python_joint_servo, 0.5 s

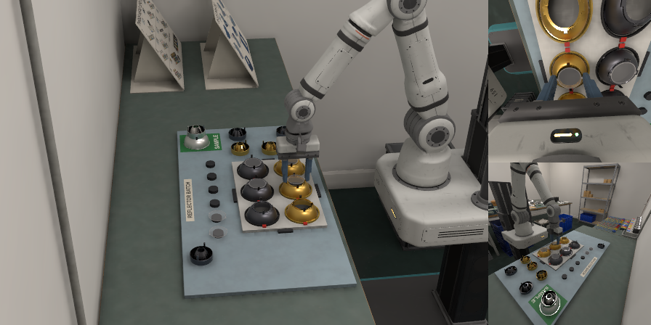R joints -4 13 131 0 35 -85, 433 24 69, 0 0 -100, 100 -1 0, 51. Torso joints 420. Base. Camera 772 1612 1166, -10 -83 -54, -99 12 0
arm.servo_j([-0.066, 0.228, 2.293, -0.004, 0.619, -1.490])
arm.gripper.move(0.051)
torso.move(0.420)
base.move(0.000, 0.000, 0.000)

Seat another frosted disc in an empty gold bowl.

arm.servo_j([-0.067, 0.232, 2.293, -0.005, 0.616, -1.490])
arm.gripper.move(0.066)
